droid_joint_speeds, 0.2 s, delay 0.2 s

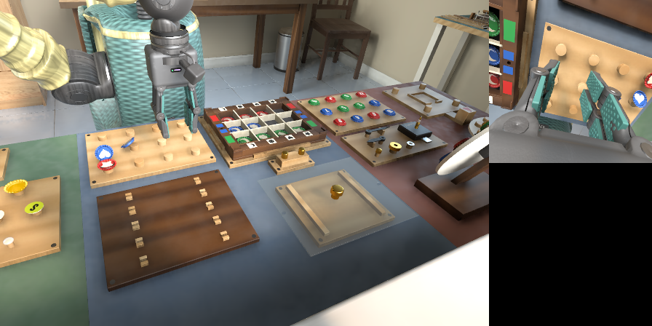R joints 146 33 65 120 -45 -78 71, 513 -35 60, 0 1 -100, 0 -100 -1, 43. Torso joints 205. Camera 1049 -156 381, -70 37 -61, 41 91 7

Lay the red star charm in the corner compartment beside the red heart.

[0.03, 0.39, -0.15, 0.00, -0.17, -0.21, -0.29, 0.62, 0.001]
